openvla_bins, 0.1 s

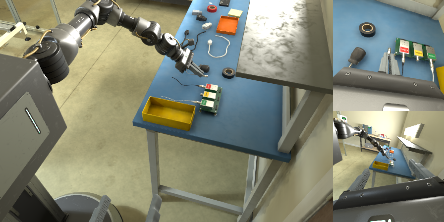R -72 177 516, 23 -68 70, 88 -16 -45, 110. L 155 -172 1223, 77 57 30, -28 72 -64, 5. Camera 1654, 0 -67 -75

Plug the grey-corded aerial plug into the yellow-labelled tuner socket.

128 128 128 128 128 128 255 119 139 118 128 128 128 1
